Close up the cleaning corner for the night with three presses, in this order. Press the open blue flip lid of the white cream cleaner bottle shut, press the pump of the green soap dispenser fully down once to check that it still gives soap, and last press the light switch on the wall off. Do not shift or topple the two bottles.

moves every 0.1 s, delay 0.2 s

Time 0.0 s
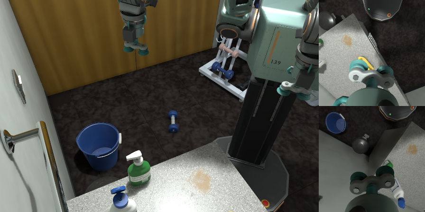C547 R484633428500600500594500467040e555564447 L587628380500600499594500467040e654567410

hold
R498502493499501501500
R496506484496501502500
R493511472494502503500
R491515462492503504500
R489518457491503504500
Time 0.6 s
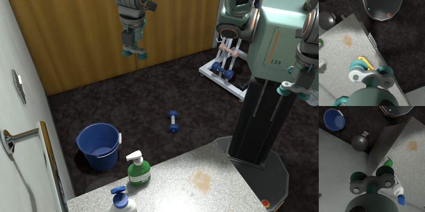C547 R483635424498600496594501465040e554565447 L587628380500600499594500467040e654567410

R489518456490503505500
R489518457490504505500
R490519458490504505500
R489520458489503505500
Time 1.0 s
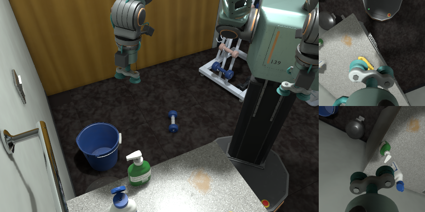C547 R478642405491598484592502461040e550568442 L586628380500600500594500467040e654567410

R489521457489503505500
R489521457490504505500
R489522458490504506500e495520479
R490523459490503506500e495522478
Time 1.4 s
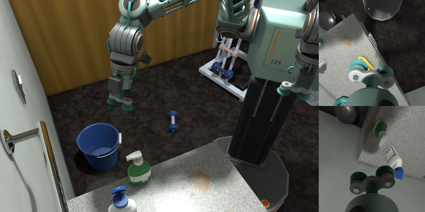C547 R474651386484594470590501456040e546574435 L587628380500600499594500467040e654567410

R491524459490503505500
R491526460490504505500
R490528462490504506500
R492525468492502505500
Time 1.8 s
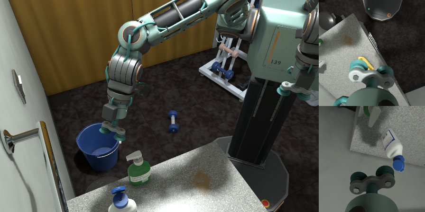C547 R469662368476588458587501451040e543584426 L587628380499600499594500467040e654567410

R495519477495501502500
R497512487
hold
hold
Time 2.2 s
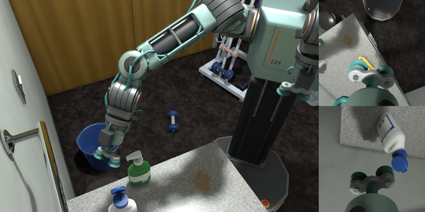C547 R466672356471582451585500448040e540593420 L586628380500600500594500467040e654567410

hold
R500501499
R500507491
R501514483
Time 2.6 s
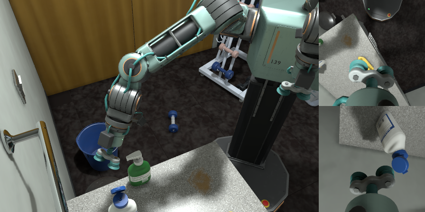C547 R466672356470582451585500448040e539594419 L587628380500600499594500467040e654567410

R502513480
R503509481
R503504483
R502500485500499501500
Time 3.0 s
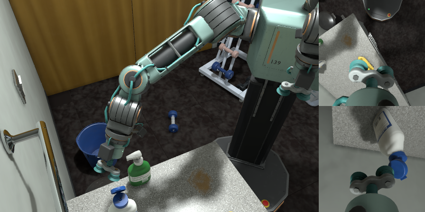C547 R467677348471582451585500448040e538599417 L586628380500600500594500467040e654567410

R501499485
R501500484500500500500
R503502482
R505504482
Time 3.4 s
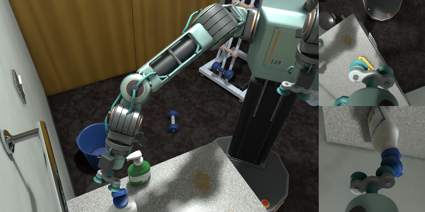C547 R468678341470582451586500449040e536603415 L587628380499600499594500467040e654567410

R506505487
R506506493
R504504497
hold
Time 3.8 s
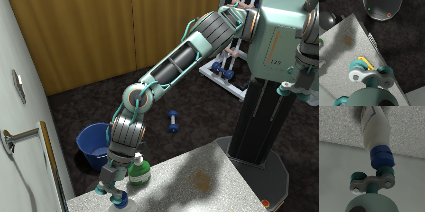C547 R470680335471582451586500448040e535608413 L586628380500600500594500467040e654567410

R500500500
hold
R500499500
R500493500
R501486502
R507480513499501501500
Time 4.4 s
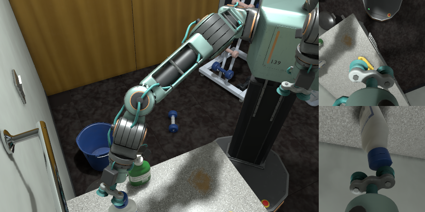C547 R470680334470582451586500448040e536609413 L586628380500600500594500467040e654567410

R513477526498502501500
R518480538498503501500e535465508
R522487545498503501500
R523495548498503501500
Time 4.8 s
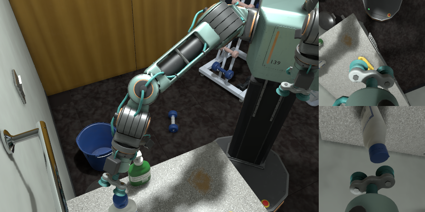C547 R473673340469581450585500447040e542599415 L586628380500600500594500467040e654567410

R521503548499504501500
R520512546499504501500e524482510
R520518543498503501500e511481514
R516520534499503501500e499485513
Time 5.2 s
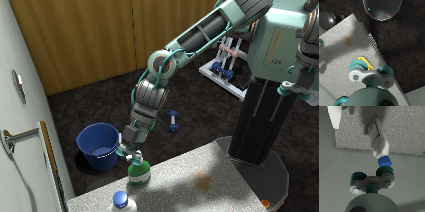C547 R482670360465578449582500443040e557587419 L587628380500600500594500467040e654567410

R510518522500502501500e497494506
R505511511
hold
hold
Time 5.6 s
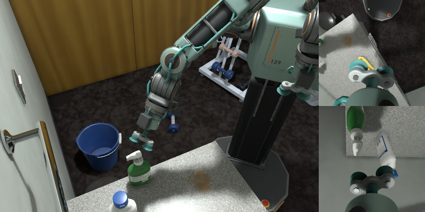C547 R489677375461576448580500440040e559581424 L587628380500600499594500467040e654567410

hold
R498508497
R496517494
R495522493
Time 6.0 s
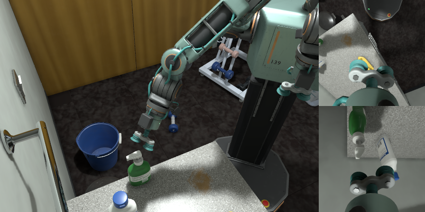C547 R489678376461577449580500440040e559581424 L587628380500600500594500467040e654567410

R495523493
R497521495
R499518498
R499516497
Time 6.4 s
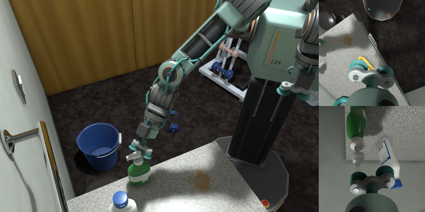C547 R487687373461577449580500440040e555587420 L586628380500600500594500467040e654567410

R499516494
R498515493
R497515495
R498514498
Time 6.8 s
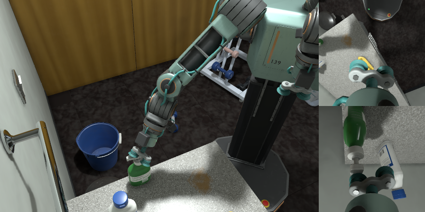C547 R487695371461577449580500440040e552593416 L587628380499600499594500467040e654567410

R499515499
R499514499
R499515499
R499515499
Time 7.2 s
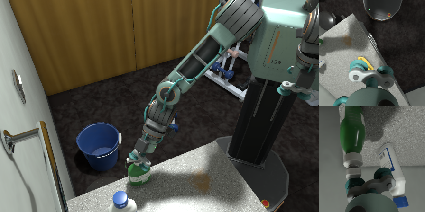C547 R486699369461577449580501440040e551597414 L587628380499600499594500467040e654567410

hold
hold
R499506500
R501496502
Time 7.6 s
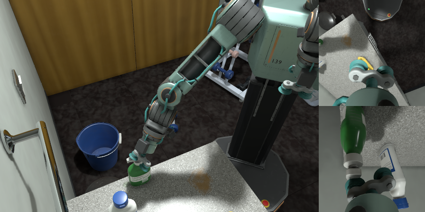C547 R486699369460577450580503440040e551598413 L588628380499600499594501467040e654567410

R502483506e506486508
R503473511
R498466513497501501500
R491462515497502502500
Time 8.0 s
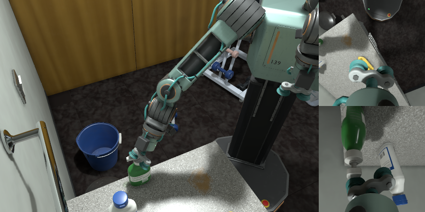C547 R486696370461577450580501440040e553594415 L586628380500600500594500467040e654567410

R482464521496504504500
R475470526495505505500
R469475530494506506500
R467479533494507507500
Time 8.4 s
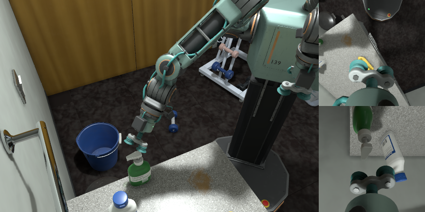C547 R482680377457574448578501437040e555584423 L587628380499600500594500467040e654567410

R467482534494506507500
R467484533495506507500e482495511
R465486533495507507500
R464488533494507507500
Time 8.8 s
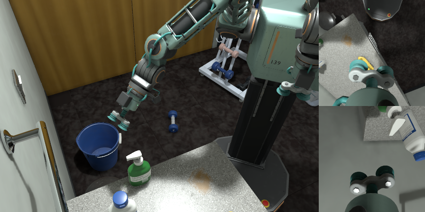C547 R468670391445564446572503430040e548578430 L586628380500600500594500467040e654567410

R463490532494506508500
R462490532495506508500
R462491532495506507500
R462491531494506507500
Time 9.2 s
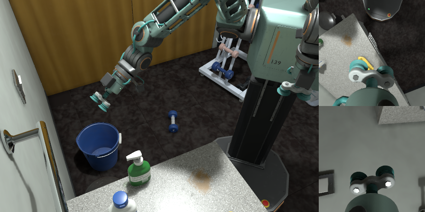C547 R452665406434553447564504423040e538577436 L587628380499600500594500467040e654567410

R460492529494507507500e472508513
R459493528494507507500e473511511
R458494526495506507500
R456495523495506508500
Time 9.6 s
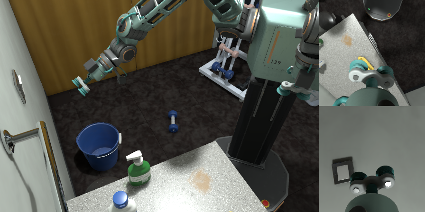C547 R435661419424541450556503417040e525579443 L587628380499600499594500467040e654567410

R454495518494507508500
R454496513494507507500
R462497505496505506500
R474499498497504504500
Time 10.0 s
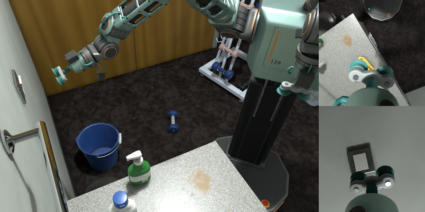C547 R415658429416528454548502412040e513585448 L586628380499600499594500467040e654567410

R487499496
hold
hold
hold
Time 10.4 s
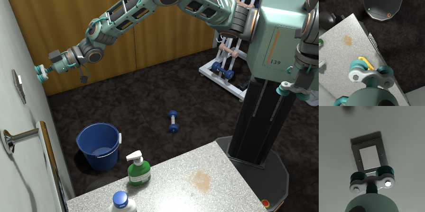C547 R402658430412521458543500410040e506591451 L586628380500600500594500467040e654567410

hold
hold
R500501499
hold
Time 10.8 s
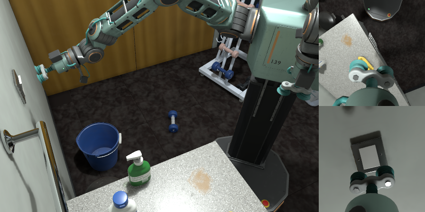C547 R403658430412521458543500409040e506591451 L587628380500600499594500467040e654567410

hold
hold
R488501495
R476503491
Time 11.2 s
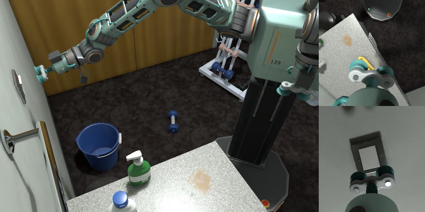C547 R403658429412521458543500410040e506591450 L586628380500600500594500467040e654567410

R472504490
R475503490
R480500491
R486498493
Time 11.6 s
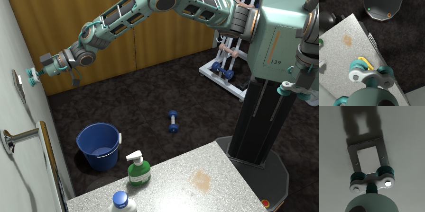C547 R394659426412521458543500410040e502597451 L587628380499600499594500467040e654567410

R493499496500500501500
R498499498
hold
hold
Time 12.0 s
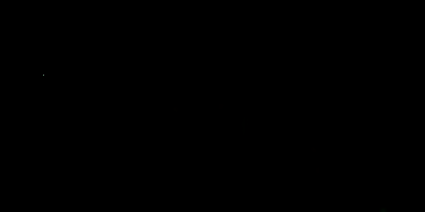C547 R388659423411521459542500409040e498602451 L587628380499600499594500467040e654567410

R512500505
R526500512
R538499518
R545499521
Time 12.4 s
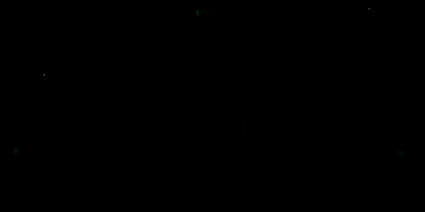C547 R390659424411521458543500410040e499600451 L586628380500600500594500467040e654567410

R539499519
R528499514
R514501507
R503501502
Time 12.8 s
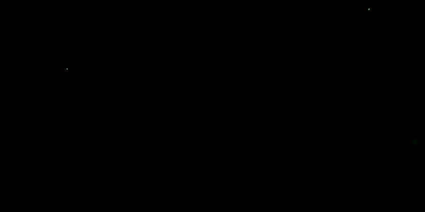C547 R407659432411520458543500410040e507590451 L587628380500600500594500467040e654567410

hold
hold
hold
hold
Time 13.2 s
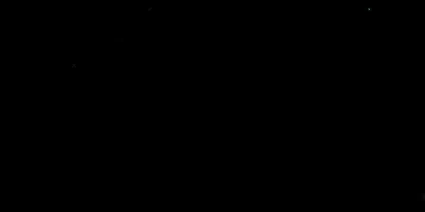C547 R410659434411521458543500410040e509588451 L586628380500600500594500467040e654567410

R501500500
R501500500
hold
hold
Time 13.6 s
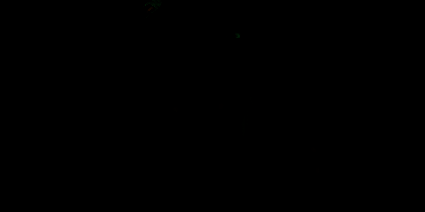C547 R410659434411521458543500410040e509588451 L587628380500600500594500467040e654567410

R501499501
hold
hold
hold
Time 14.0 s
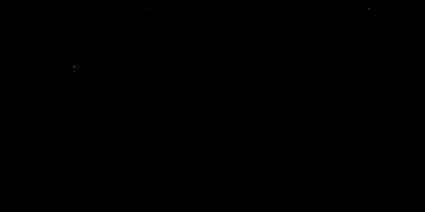C547 R410659434411521458543500410040e509588451 L586628380500600500594500467040e654567410

hold
hold
hold
hold
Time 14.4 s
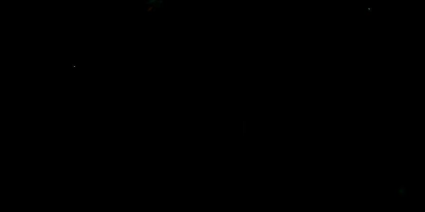C547 R410659434411521458543500410040e509588451 L586628380500600500594500467040e654567410

hold
hold
hold
hold
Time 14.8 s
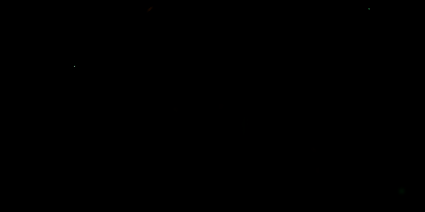C547 R410659434411521458543500410040e509588451 L586628380500600500594500467040e654567410

hold
hold
hold
